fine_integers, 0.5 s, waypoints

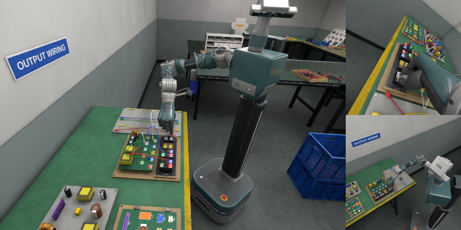R 482 -86 872, -4 14 -99, 74 67 6, 0, tips 15 39 124, 17 55 126, 6 44 70, -10 40 62, -21 39 56. Base. Camera 942 457 1425, -55 -64 -54, -78 62 5
48191,-8555,87203,-12221,-27899,-1676,0,1514,3912,12427,1666,5450,12583,605,4379,7032,-983,3998,6236,-2079,3938,5646,0,0,0

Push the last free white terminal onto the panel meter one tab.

48031,-8691,85655,-12091,-27928,-1420,23,1609,4968,12031,1853,4261,12154,607,4381,6531,-976,4103,5765,-2081,3991,5315,0,10,1
